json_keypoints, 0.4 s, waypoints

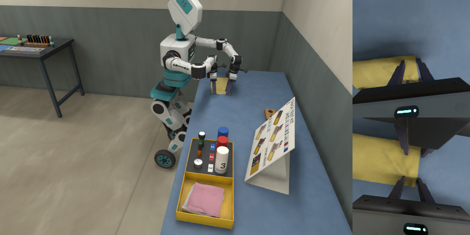R 359 -116 15, 13 6 -99, 19 -98 -4, 43. L 452 -98 15, -15 0 -99, 19 -98 -3, 43. Base. Camera 562 -1737 888, -25 78 -57, 96 29 -1
{"right": {"points": [343.3, -123.6, 133.3, 353.4, -85.3, 15.7, 365.2, -147.3, 13.4]}, "left": {"points": [470.1, -98.8, 133.1, 457.7, -129.2, 13.5, 446.0, -67.5, 15.6]}, "base": [0.0, 0.0, 0.000]}

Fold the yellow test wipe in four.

{"right": {"points": [342.4, -115.9, 130.2, 354.4, -89.0, 12.3, 361.7, -127.6, 10.7]}, "left": {"points": [469.3, -91.7, 131.2, 454.5, -110.6, 12.0, 447.1, -71.8, 13.3]}, "base": [0.0, 0.1, 0.000]}
